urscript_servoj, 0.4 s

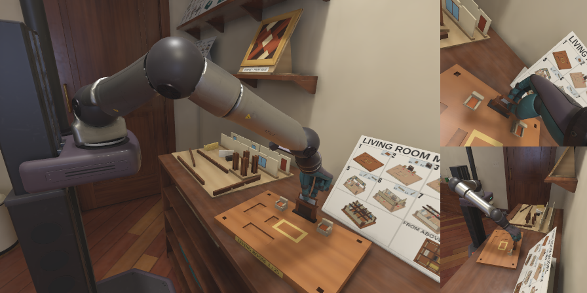R joints 67 74 54 74 -38 28 -37, 608 -303 96, 1 -1 -100, 97 23 1, 3, tips 15 37 124, 24 56 125, 6 56 125, -10 43 56, -22 42 51. Torso joints 695. Base. Camera 71 -690 460, 46 83 -32, 88 -48 2
servoj([1.1736, 1.2886, 0.9410, 1.2944, -0.6621, 0.4879, -0.6410])
rq_move(246)
set_thumb([0.015, 0.037, 0.124])
set_index([0.024, 0.056, 0.125])
set_middle([0.006, 0.056, 0.125])
set_ring([-0.010, 0.043, 0.056])
set_little([-0.022, 0.042, 0.051])
set_torso([0.695])
set_base([0.000, 0.000, 0.0000])

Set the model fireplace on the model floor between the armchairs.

servoj([1.1715, 1.2918, 0.9387, 1.2928, -0.6628, 0.4846, -0.6415])
rq_move(243)
set_thumb([0.015, 0.036, 0.124])
set_index([0.024, 0.057, 0.125])
set_middle([0.006, 0.057, 0.125])
set_ring([-0.010, 0.042, 0.056])
set_little([-0.021, 0.041, 0.051])
